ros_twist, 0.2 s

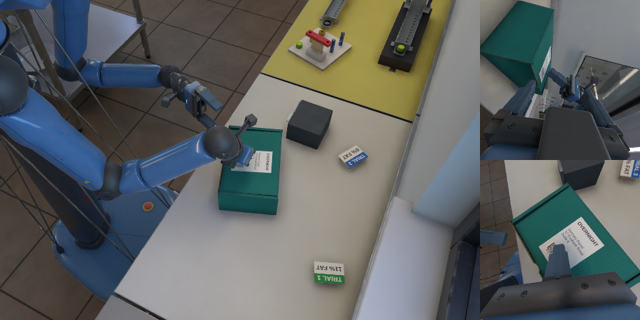R 533 -25 955, 20 49 -85, 92 -40 -1, 0. L 440 76 988, 76 -64 -6, 7 0 100, 94. Base. Camera 613 -728 1900, -8 59 -81, 99 13 0

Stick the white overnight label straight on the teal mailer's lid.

right_twist: {linear: {x: -0.063, y: 0.000, z: -0.019}, angular: {x: 0.00, y: 0.00, z: 0.00}}
right_gripper: {position: 0.000}
left_twist: {linear: {x: 0.000, y: 0.000, z: 0.000}, angular: {x: 0.00, y: 0.00, z: 0.00}}
left_gripper: {position: 0.094}
cmd_vel: {linear: {x: 0.000, y: 0.000}, angular: {z: 0.00}}
